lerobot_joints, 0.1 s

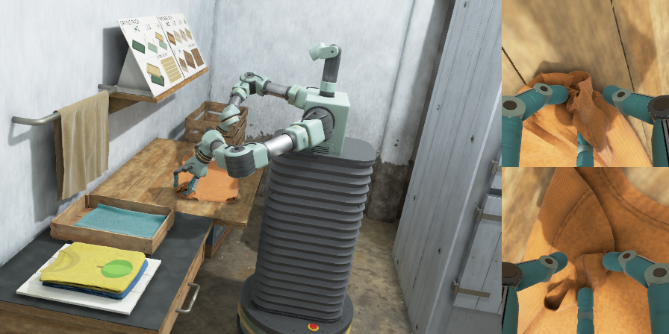R joints 97 25 -119 111 -143 73 70, 534 -90 838, 43 4 -90, -89 -16 -43, 42, tips 0 -29 147, 25 15 147, -25 15 147. L joints 70 50 -84 116 -159 91 52, 536 236 829, 46 0 -89, 88 16 45, 41, tips 0 29 147, 25 -14 146, -25 -15 147. Torso joints 330. Base. Camera 106 1920 1593, 9 -93 -35, -98 -14 11
{"right_j1.pos": 96.8, "right_j2.pos": 24.5, "right_j3.pos": -119.1, "right_j4.pos": 111.5, "right_j5.pos": -143.1, "right_j6.pos": 73.4, "right_j7.pos": 69.5, "right_grip.pos": 30, "right_thumb_x.pos": 0.0, "right_thumb_y.pos": -29.3, "right_thumb_z.pos": 146.6, "right_index_x.pos": 24.8, "right_index_y.pos": 14.6, "right_index_z.pos": 146.8, "right_middle_x.pos": -25.2, "right_middle_y.pos": 14.8, "right_middle_z.pos": 146.7, "left_j1.pos": 69.5, "left_j2.pos": 49.8, "left_j3.pos": -84.4, "left_j4.pos": 115.8, "left_j5.pos": -158.9, "left_j6.pos": 90.9, "left_j7.pos": 51.8, "left_grip.pos": 29, "left_thumb_x.pos": 0.0, "left_thumb_y.pos": 28.6, "left_thumb_z.pos": 146.5, "left_index_x.pos": 24.7, "left_index_y.pos": -14.3, "left_index_z.pos": 146.1, "left_middle_x.pos": -25.0, "left_middle_y.pos": -14.7, "left_middle_z.pos": 146.8, "t1.pos": 329.6, "forward.pos": 0.0, "left.pos": 0.0, "turn_left.pos": 0.0}

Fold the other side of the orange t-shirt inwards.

{"right_j1.pos": 97.2, "right_j2.pos": 24.6, "right_j3.pos": -119.0, "right_j4.pos": 111.9, "right_j5.pos": -142.0, "right_j6.pos": 73.7, "right_j7.pos": 69.0, "right_grip.pos": 29, "right_thumb_x.pos": 0.0, "right_thumb_y.pos": -28.3, "right_thumb_z.pos": 146.6, "right_index_x.pos": 24.9, "right_index_y.pos": 14.6, "right_index_z.pos": 147.1, "right_middle_x.pos": -24.6, "right_middle_y.pos": 14.7, "right_middle_z.pos": 146.6, "left_j1.pos": 69.9, "left_j2.pos": 49.9, "left_j3.pos": -84.4, "left_j4.pos": 116.2, "left_j5.pos": -158.0, "left_j6.pos": 91.7, "left_j7.pos": 51.4, "left_grip.pos": 29, "left_thumb_x.pos": 0.0, "left_thumb_y.pos": 29.5, "left_thumb_z.pos": 146.7, "left_index_x.pos": 24.8, "left_index_y.pos": -14.3, "left_index_z.pos": 147.2, "left_middle_x.pos": -25.0, "left_middle_y.pos": -14.7, "left_middle_z.pos": 146.9, "t1.pos": 329.6, "forward.pos": 0.0, "left.pos": 0.2, "turn_left.pos": 0.0}
